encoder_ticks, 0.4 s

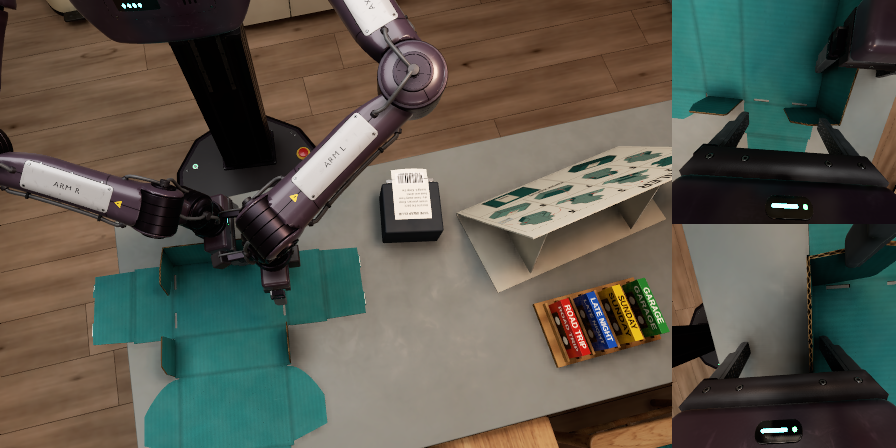R joints 58 21 -94 88 -57 -21 57, 385 30 17, -1 27 -96, 100 1 0, 100. L joints 77 28 -98 85 -72 -11 55, 494 111 95, 4 -2 -100, -100 1 -4, 100. Torso joints 821. Base. Camera 741 189 1075, -32 4 -95, 13 99 0
2706,2287,973,3054,1400,1805,2695,100,2920,2370,931,3012,1230,1918,2673,100,821,0,0,2048

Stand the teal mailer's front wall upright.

2728,2269,969,3023,1375,1848,2716,80,2911,2351,924,2956,1257,1919,2634,100,819,0,0,2048
